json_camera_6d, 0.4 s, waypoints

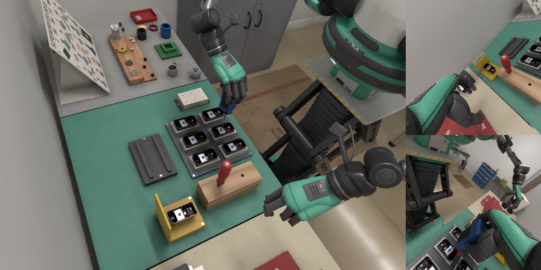R 88 -126 833, -1 64 77, 69 56 -46, 36, tips 13 21 124, 21 71 126, 4 73 125, -14 66 122, -27 67 109. L 185 163 623, -11 57 82, 97 -10 20, 54, tips 15 -12 124, 23 -81 125, 6 -81 126, -10 -40 66, -21 -40 59. Base. Camera 1584, 11 -59 -80
{"right": {"position": [0.088, -0.126, 0.833], "rotation": [0.720, -0.532, 0.446, 0.694, 0.557, -0.456], "gripper": 0.036, "thumb": [0.013, 0.021, 0.124], "index": [0.021, 0.071, 0.126], "middle": [0.004, 0.073, 0.125], "ring": [-0.014, 0.066, 0.122], "little": [-0.027, 0.067, 0.109]}, "left": {"position": [0.185, 0.163, 0.623], "rotation": [-0.195, -0.819, 0.540, 0.974, -0.097, 0.204], "gripper": 0.054, "thumb": [0.015, -0.012, 0.124], "index": [0.023, -0.081, 0.125], "middle": [0.006, -0.081, 0.126], "ring": [-0.010, -0.040, 0.066], "little": [-0.021, -0.040, 0.059]}, "base": [0.000, 0.000, 0.000]}

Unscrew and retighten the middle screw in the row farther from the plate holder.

{"right": {"position": [0.086, -0.125, 0.835], "rotation": [0.720, -0.531, 0.446, 0.694, 0.557, -0.456], "gripper": 0.021, "thumb": [0.019, 0.063, 0.107], "index": [0.020, 0.048, 0.118], "middle": [0.004, 0.059, 0.121], "ring": [-0.012, 0.063, 0.121], "little": [-0.027, 0.067, 0.109]}, "left": {"position": [0.186, 0.163, 0.623], "rotation": [-0.195, -0.819, 0.540, 0.974, -0.097, 0.204], "gripper": 0.054, "thumb": [0.015, -0.012, 0.124], "index": [0.023, -0.081, 0.125], "middle": [0.006, -0.081, 0.125], "ring": [-0.010, -0.040, 0.066], "little": [-0.021, -0.040, 0.060]}, "base": [0.000, 0.000, 0.000]}
